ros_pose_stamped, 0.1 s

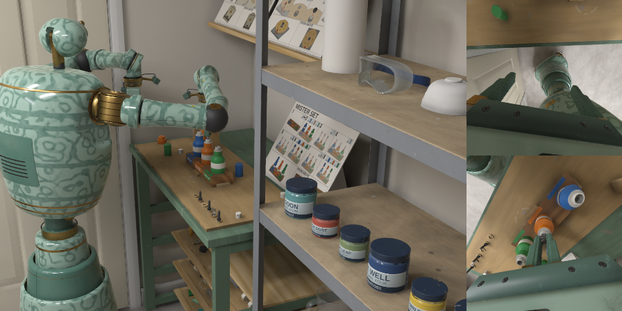R 464 -323 173, 1 0 -100, 95 31 1, 11. L 327 -94 231, 0 0 -100, -76 -64 0, 110. Base. Camera -1301 -1531 873, 80 49 -35, 53 -85 0
right_pose: {position: {x: 0.4642, y: -0.3230, z: 0.1730}, orientation: {x: 0.588, y: 0.809, z: 0.003, w: 0.003}}
right_gripper: {position: 0.0111}
left_pose: {position: {x: 0.3267, y: -0.0942, z: 0.2308}, orientation: {x: 0.907, y: -0.422, z: -0.001, w: 0.000}}
left_gripper: {position: 0.1100}
base: {forward: 0.0000, left: 0.0000, turn_left: 0.000}

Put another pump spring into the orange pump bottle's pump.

right_pose: {position: {x: 0.4648, y: -0.3233, z: 0.1710}, orientation: {x: 0.588, y: 0.809, z: 0.004, w: 0.003}}
right_gripper: {position: 0.0068}
left_pose: {position: {x: 0.3265, y: -0.0943, z: 0.2309}, orientation: {x: 0.907, y: -0.422, z: -0.001, w: 0.000}}
